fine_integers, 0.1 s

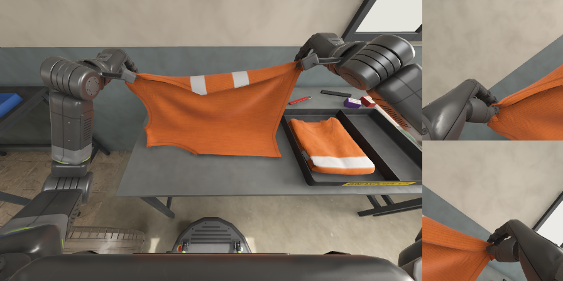R 571 -290 344, 61 0 -79, 79 0 61, 0, tips 18 45 124, 23 60 128, 4 57 127, -13 48 122, -27 49 110. L 573 272 305, 59 -1 -81, -81 0 -59, 0, tips 16 -42 124, 22 -57 127, 3 -54 126, -13 -47 121, -28 -49 110. Base. Head 0 50. Camera 94 0 560, 60 0 -80, 0 -100 0
57090,-28959,34411,18433,18350,6307,0,1766,4452,12417,2262,6027,12759,426,5662,12670,-1292,4776,12181,-2728,4908,10962,57332,27156,30495,-18552,18673,-6140,0,1646,-4200,12442,2245,-5678,12743,291,-5445,12630,-1263,-4715,12121,-2766,-4910,10967,0,0,0,17,8742

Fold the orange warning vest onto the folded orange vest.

57077,-28968,34436,18428,18340,6316,0,2221,8768,9580,1883,2738,11173,502,4009,11789,-1281,4817,12159,-2720,4905,10962,57321,27173,30516,-18545,18667,-6146,0,2245,-8680,9476,1838,-2366,11098,494,-3976,11807,-1254,-4776,12130,-2756,-4907,10967,4,-6,0,27,8740
